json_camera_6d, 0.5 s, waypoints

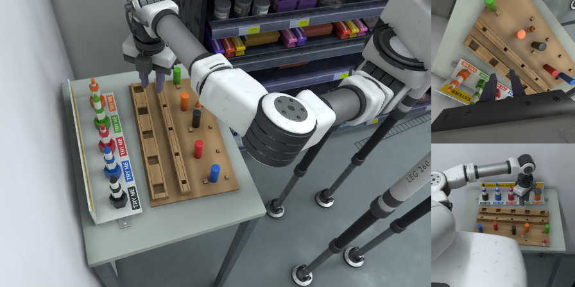R -154 -143 851, -11 57 82, 94 33 -10, 28. Base. Camera 776, 11 -56 -82
{"arm": {"position": [-0.154, -0.143, 0.851], "rotation": [0.325, -0.757, 0.567, 0.940, 0.327, -0.101], "gripper": 0.028}, "base": [0.000, 0.000, 0.000]}

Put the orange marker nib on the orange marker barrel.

{"arm": {"position": [-0.081, -0.143, 0.893], "rotation": [-0.263, -0.809, 0.525, 0.959, -0.158, 0.236], "gripper": 0.028}, "base": [0.000, 0.000, 0.000]}
